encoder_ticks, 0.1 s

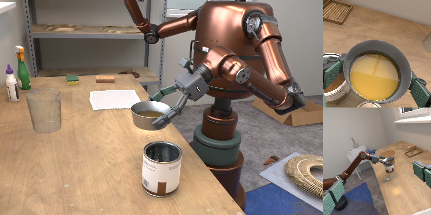R joints 48 46 -5 107 -68 69 -23, 489 -72 1371, 13 97 -18, 99 -15 -8, 138. L joints 9 52 24 93 -121 66 -12, 631 552 1057, 79 -2 -61, -2 -100 0, 116. Torso joints 456. Camera 855 1224 1391, -33 -86 -40, -94 33 6
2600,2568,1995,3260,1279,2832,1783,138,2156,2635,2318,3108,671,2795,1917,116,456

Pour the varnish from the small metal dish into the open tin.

2599,2569,1996,3261,1279,2832,1783,138,2103,2670,2371,3070,714,2796,1863,107,456
